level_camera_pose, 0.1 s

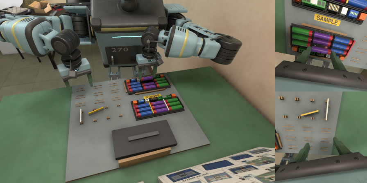R -237 448 471, 0 100 0, -86 0 -52, 78. L 62 480 598, 0 100 0, -97 0 -26, 64. Base. Camera 546, 2 71 71, 100 -3 0
R441612368500600500414500448078 L516620399500600500403500474064 B500500500

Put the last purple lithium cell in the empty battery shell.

L516620400500600500403501474062
